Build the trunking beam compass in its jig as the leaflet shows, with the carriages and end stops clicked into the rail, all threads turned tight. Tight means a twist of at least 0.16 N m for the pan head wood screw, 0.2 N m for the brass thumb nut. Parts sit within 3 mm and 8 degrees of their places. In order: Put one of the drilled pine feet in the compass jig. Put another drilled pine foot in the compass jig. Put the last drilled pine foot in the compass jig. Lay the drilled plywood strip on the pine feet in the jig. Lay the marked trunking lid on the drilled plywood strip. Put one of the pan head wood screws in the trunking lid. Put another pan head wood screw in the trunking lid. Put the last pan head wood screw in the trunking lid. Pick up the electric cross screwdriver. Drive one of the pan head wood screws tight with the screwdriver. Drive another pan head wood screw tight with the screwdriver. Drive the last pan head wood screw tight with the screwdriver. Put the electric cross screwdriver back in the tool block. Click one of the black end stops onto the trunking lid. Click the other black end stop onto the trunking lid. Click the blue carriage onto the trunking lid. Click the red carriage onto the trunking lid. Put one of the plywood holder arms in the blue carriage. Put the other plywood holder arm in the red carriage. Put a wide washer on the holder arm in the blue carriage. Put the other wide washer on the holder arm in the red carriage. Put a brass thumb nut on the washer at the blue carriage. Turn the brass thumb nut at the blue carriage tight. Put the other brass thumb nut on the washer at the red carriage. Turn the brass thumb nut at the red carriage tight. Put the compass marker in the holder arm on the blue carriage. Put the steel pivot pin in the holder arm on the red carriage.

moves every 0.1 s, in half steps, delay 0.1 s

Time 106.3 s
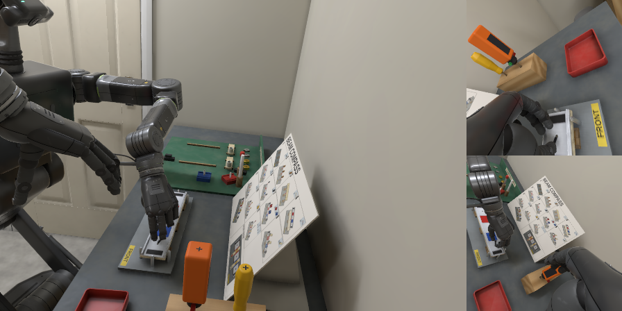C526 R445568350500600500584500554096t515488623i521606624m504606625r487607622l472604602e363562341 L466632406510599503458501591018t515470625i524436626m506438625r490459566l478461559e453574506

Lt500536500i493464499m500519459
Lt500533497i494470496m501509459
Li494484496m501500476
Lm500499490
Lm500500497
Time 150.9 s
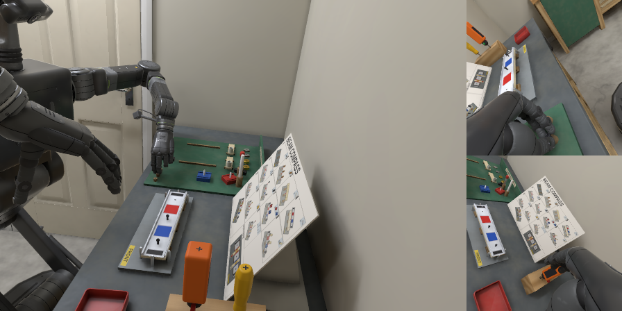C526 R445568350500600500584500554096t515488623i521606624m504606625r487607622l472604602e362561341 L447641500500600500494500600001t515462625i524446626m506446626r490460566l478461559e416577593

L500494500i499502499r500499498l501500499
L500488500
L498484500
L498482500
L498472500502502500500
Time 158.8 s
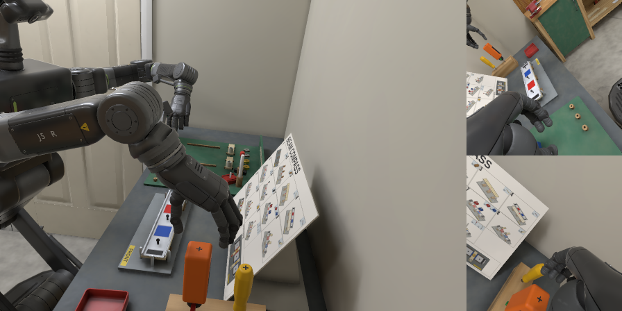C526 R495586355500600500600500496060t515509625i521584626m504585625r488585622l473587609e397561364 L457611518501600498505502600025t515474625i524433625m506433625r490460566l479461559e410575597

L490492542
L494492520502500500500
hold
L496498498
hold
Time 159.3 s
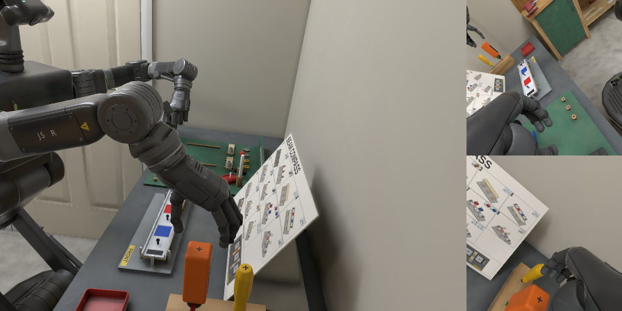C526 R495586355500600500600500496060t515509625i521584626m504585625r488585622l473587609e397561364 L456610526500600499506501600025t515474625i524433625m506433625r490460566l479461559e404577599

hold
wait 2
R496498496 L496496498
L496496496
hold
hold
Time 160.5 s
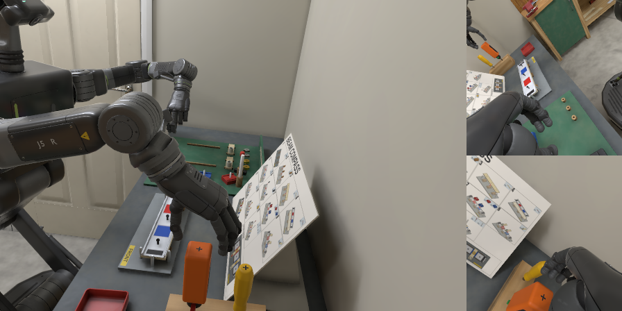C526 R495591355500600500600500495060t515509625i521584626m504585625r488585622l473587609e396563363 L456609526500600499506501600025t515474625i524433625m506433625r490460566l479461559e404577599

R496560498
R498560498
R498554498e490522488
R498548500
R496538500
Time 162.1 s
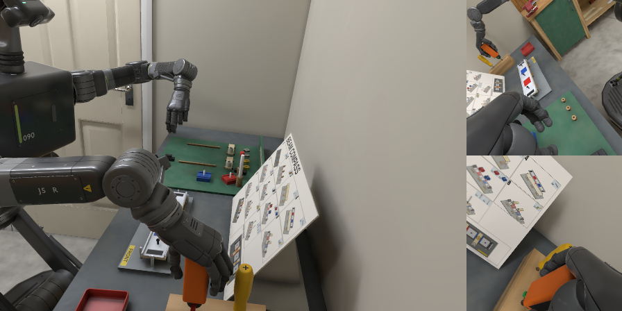C526 R494611354500600500600500495049t515515625i521579626m504579625r488579622l473578609e393573357 L456609526500600499506501600025t515474625i524433625m506433625r490460566l479461559e404578599

Rt500504500i500494500m500495500r500495500l500494500
Rt500504500i500494500m500495500r500495500l500494500
Rt499500500i500498500m500499500r500494500l500497500
Rt501516497i500490498m500496499r500497499
Rt503533490i499482495m500492497r500495499
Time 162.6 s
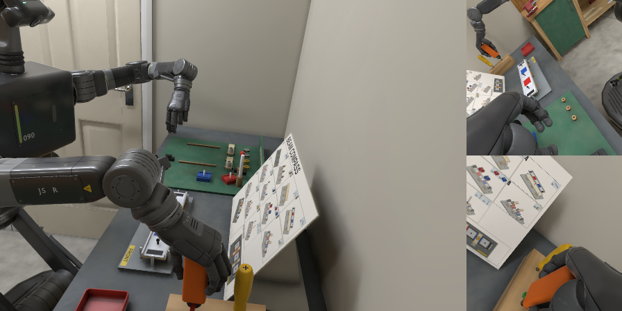C526 R495611354500600500600500495040t515518625i521574626m504574626r487573622l472570609e393573357 L456609526500600499506501600025t515474625i524433625m506433625r490460566l479461559e404578599

Rt505544482i499475492m500487496r500493498
R498494500t504541483
R498480500t504543482i500472491m501485496l500497500
R498458500
R496426500
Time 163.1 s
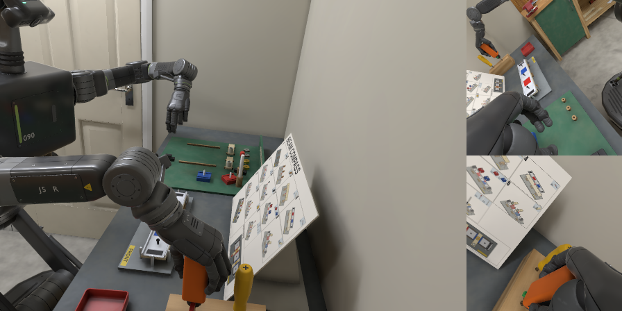C526 R495608354500600500600500495035t516522624i521573626m504572626r487572622l472568609e393572358 L456610525500600499506501600025t515474625i524433625m506433625r490460566l479461559e404578599

R496404506500502500500t503543481
R490394526500506500500
R484404552500510500500
R478436582500512500500e492460500
R474470600498514500500e490470498
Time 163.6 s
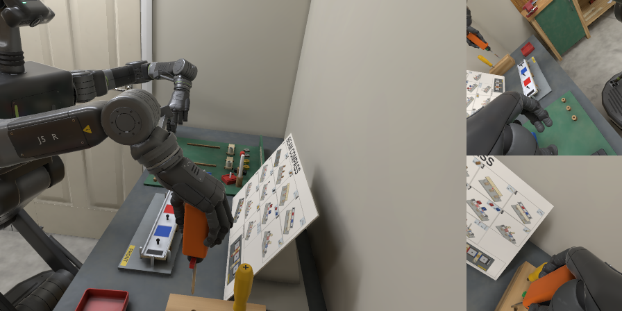C526 R493587361500600500600500490035t516522624i521573626m504572626r487572622l472568609e394563360 L456609526500600499506501600025t515474625i524433625m506433625r490460566l479461559e404578599

R470490610500516500500e496480500
R470496612500516500500e504486508
R470494612500516500500e512480518
R470496614500516502500e516478526
R470496614502516500500e522480532
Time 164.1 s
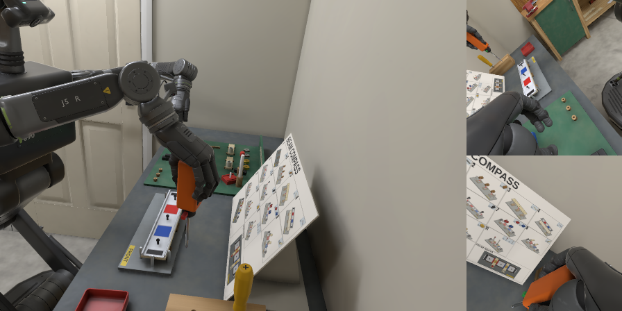C526 R486586390500600499597500477035t516522624i521573626m504572626r487572622l472568609e393558361 L456610526500600499506501600025t515474625i524433625m506433625r490460566l479461559e404578599

R470496614502514500500e526476540
R470498612500514500500
R470494612500516500500
R470496612500516502500
R470494612502516500500
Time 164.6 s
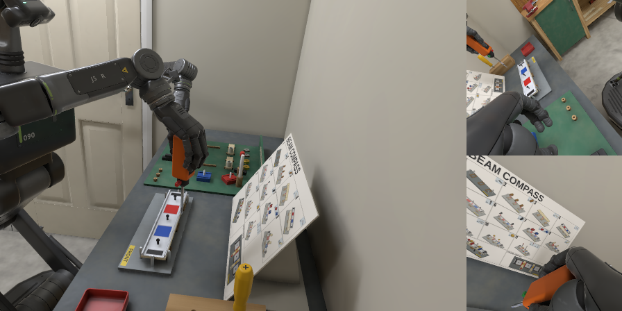C526 R479586422500600499593500462035t516522624i521573626m504572626r487572622l472568609e402551375 L456609526500600499506501600025t515474625i524433625m506433625r490460566l479461559e404578599

R470496612502516500500e532476576
R468498610500514500500t502543482m500485495r501493498e532478584
R470500608500514500500e528480588
R472508602500514500500
R478526578500514500500
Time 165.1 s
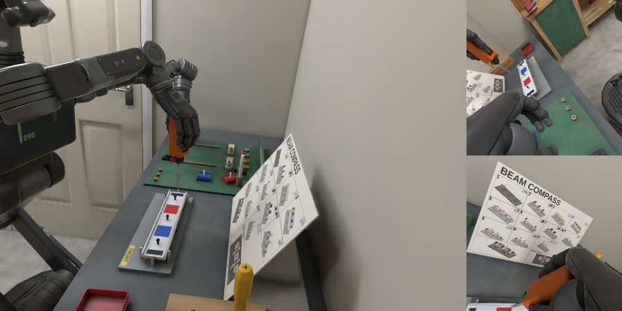C526 R473587448500600500587500451035t516522624i521573626m504572626r487572621l472568609e408547390 L456610526500600499506501600025t515474625i524433625m506433625r490460566l479461559e404578599

R484544550500510502500
R492548520500508502500
R496538504
R498520498
hold
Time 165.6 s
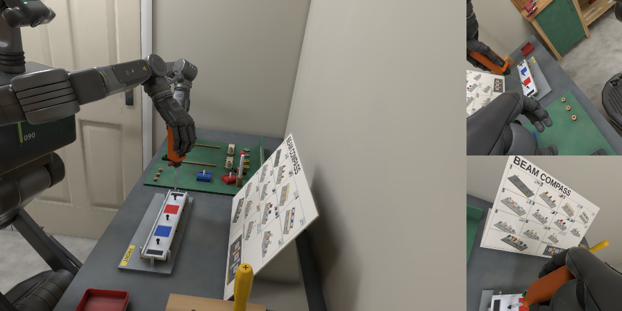C526 R471597457499600500583500445035t516522624i521573626m504572626r487572621l472568609e413551401 L456609526500600499506501600025t515474625i524433625m506433625r490460566l479461559e405578599

R496496500
Rt501543481r501494499
hold
hold
hold
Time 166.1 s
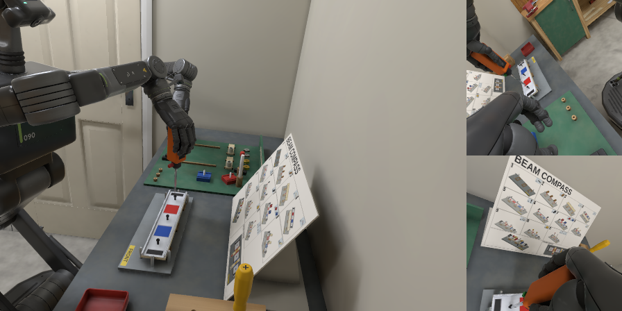C526 R471597458499600500584500445035t516522624i521573626m504572626r488572622l472568609e413551401 L456609526500600499506501600025t515474625i524433625m506433625r490460566l479461559e405578599

hold
R498496498
R500500496
R500504494
R500504492
R500502494
R498502496500500498500
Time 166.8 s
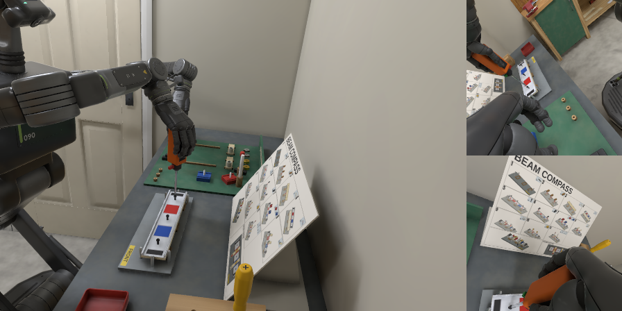C526 R471599457499600500584501445035t515522624i521573626m504572626r488572622l472568609e413552400 L456610526500600499506501600025t515474625i524433625m506433625r490460566l479461559e405578599

R498504498
R496504500
R496504500
R498504498
R498496498
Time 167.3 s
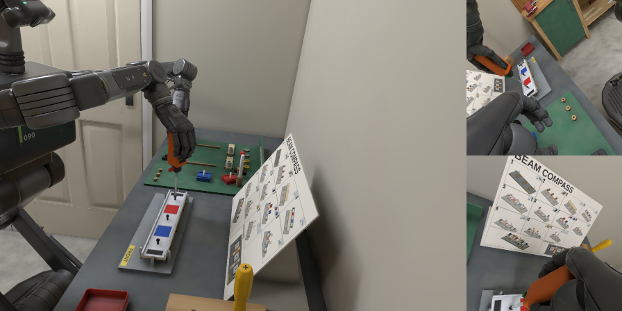C526 R471600457500600500584500445035t515522624i521573626m504572626r488572622l472568609e413553400 L456609526500600499506501600025t515474625i524433625m506433625r490460566l479461559e405578599

hold
hold
hold
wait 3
R498502498
R498508498
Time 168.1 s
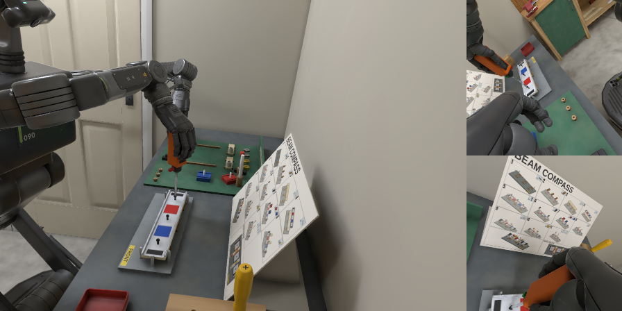C526 R471600457500600500584500445035t515522624i521573626m504572626r488572622l472568609e413553400 L456609526500600499506501600025t515474625i524433625m506433625r490460566l479461559e405578599

R498510498
R498512498
hold
R498514498
hold
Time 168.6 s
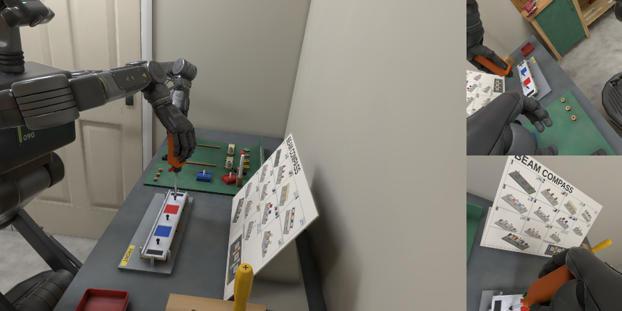C526 R471600457500600500584500445035t515522624i521572626m504572625r488572622l472568609e414553400 L456609526500600499506501600025t515474625i524433625m506433625r490460566l479461559e405578599

R498514498
R498514496t509544482i498476492
R498514496
Rt515545482i499479493m500486495r500491498
R498514496
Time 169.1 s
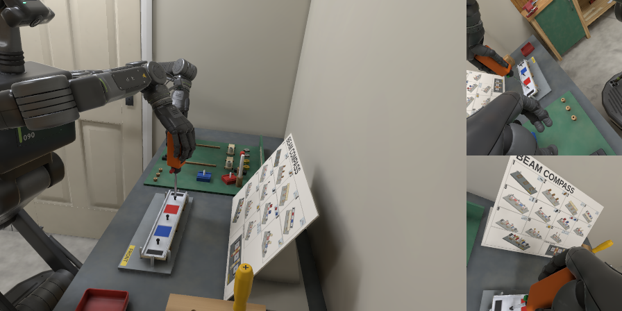C526 R471601457500600500584500446035t506520623i520569625m504572625r488575622l472568609e414554399 L456609526500600499506501600025t515474625i524433625m506433625r490460566l479461559e405578599

Rt516546481
R498514496
R500514496t517546481i498479493r499492498
R500514496
hold
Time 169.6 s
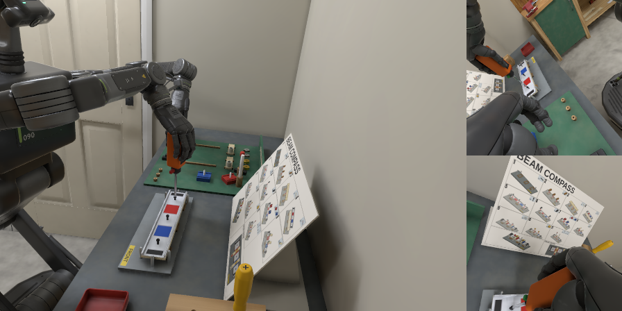C526 R471601457500600500584499446035t508520624i521569625m505572625r488575621l472568609e414554399 L456609526500600499506501600025t515474625i524433625m506433625r490460566l479461559e405578599

R498514496t517546480
R498514496
Rt518546480
R500514498
R500514498
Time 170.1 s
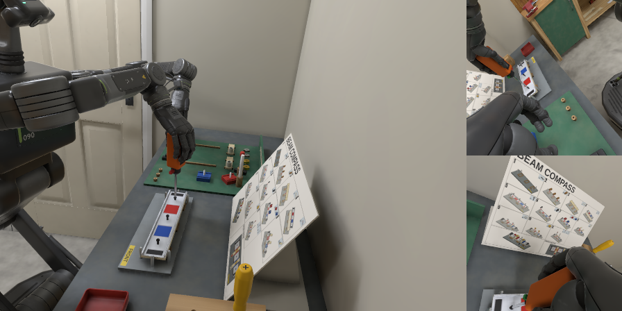C526 R471602457500600500584500446035t510520624i521569625m505572625r488575621l472568609e414554399 L456609526500600499506501600025t515474625i524433625m506433625r490460566l479461559e405578599

Rt518546480
R500514496
hold
hold
R500514498
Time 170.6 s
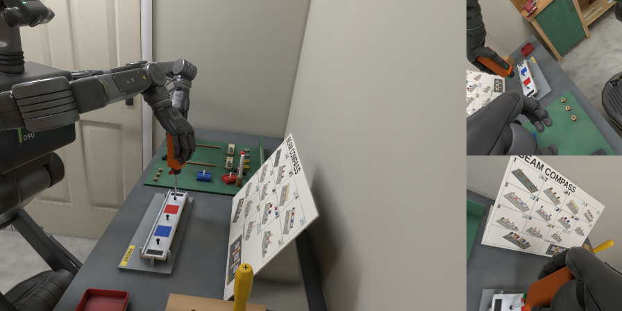C526 R471602457500600499584500446035t512520624i521570625m505572625r488574621l472568609e414554399 L456609526500600499506501600025t515474625i524433625m506433625r490460566l479461559e405578599

R500514498t517546479i499477492
hold
R500514498
hold
R498514498
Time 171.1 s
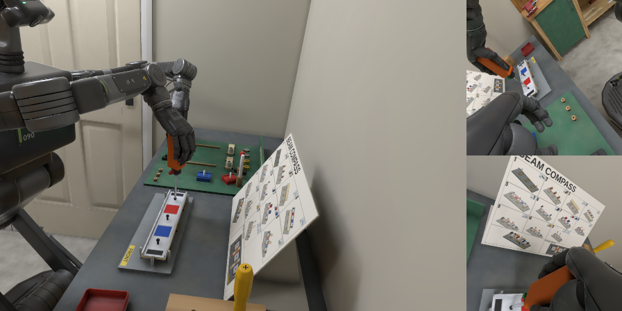C526 R471602457500600499584500446035t515521624i521571625m504572625r488573621l472568609e414554399 L456609526500600499506501600025t515474625i524433625m506433625r490460566l479461559e405578599

R498514498
Rt514545480i499474491
R500514498
hold
R500514498t508543481i499472491r500496500
